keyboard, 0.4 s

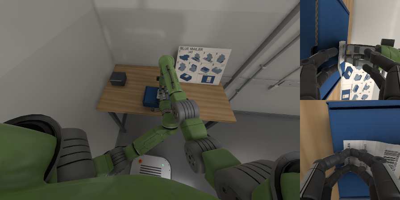R 100 612 509, 1 100 1, -14 1 -99, 0, tips 18 -4 145, 18 5 145, -18 5 145, -18 -5 145. L 87 578 422, -7 27 96, -3 -96 27, 51, tips 19 35 147, 18 -32 146, -18 -30 145, -18 36 147. Base. Head 8 56. Camera 1573, 0 83 56, 100 0 0

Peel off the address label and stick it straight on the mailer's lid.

L> r4 s1 z20 index 0 -7 0 middle 0 -8 0 ring 0 -1 0
